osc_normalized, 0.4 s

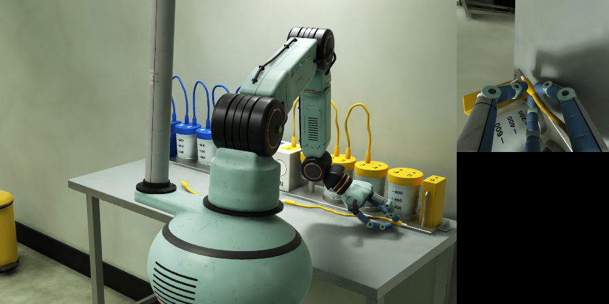R 538 -51 29, 38 -73 -57, 28 68 -68, 11, tips 0 -18 146, 10 5 146, -10 5 146. Base. Camera -970 -803 676, 72 64 -27, 67 -75 0

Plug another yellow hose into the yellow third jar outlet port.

[0.002, 0.003, 0.011, 0.008, -0.102, 0.004, 0.74, 0.000, 0.081, -0.046, -0.080, -0.048, -0.082, 0.081, -0.047, -0.080, 0.000, 0.000, 0.000]
